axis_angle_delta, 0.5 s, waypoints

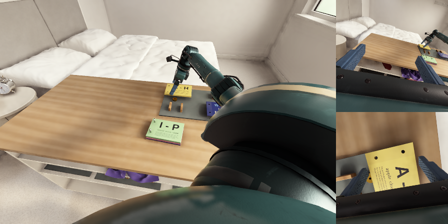R 542 -557 54, 29 22 -93, 58 -81 0, 110. L 390 371 311, 65 -76 -7, -76 -65 -1, 110. Base. Head -45 44. Camera 87 -58 502, 51 -51 -69, -71 -71 0

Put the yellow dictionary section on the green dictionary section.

right position: 0.0 0.0 -0.9
left position: 0.0 0.0 0.0
base: 0.0 0.0 0.0
head: 0.1 0.0
